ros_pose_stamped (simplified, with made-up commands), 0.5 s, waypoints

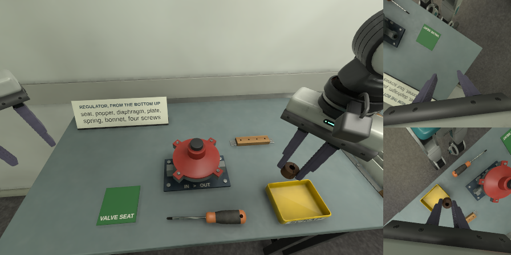R 343 -218 166, 0 1 -100, 71 71 1, 29. L 383 367 177, 0 -1 -100, -70 71 -1, 64. Base. Head 0 46. Camera 151 0 489, 70 0 -72, 0 -100 0
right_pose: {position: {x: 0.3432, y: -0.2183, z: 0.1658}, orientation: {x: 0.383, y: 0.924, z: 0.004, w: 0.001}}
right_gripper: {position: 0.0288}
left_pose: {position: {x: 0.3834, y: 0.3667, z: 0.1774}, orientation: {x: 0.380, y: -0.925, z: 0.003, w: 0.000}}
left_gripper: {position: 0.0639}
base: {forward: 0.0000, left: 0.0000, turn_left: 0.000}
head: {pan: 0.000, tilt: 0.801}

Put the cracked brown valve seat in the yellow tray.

right_pose: {position: {x: 0.3290, y: -0.2755, z: 0.0841}, orientation: {x: 0.383, y: 0.924, z: 0.001, w: 0.000}}
right_gripper: {position: 0.0001}
base: {forward: -0.0001, left: 0.0000, turn_left: 0.000}
head: {pan: -0.003, tilt: 0.800}
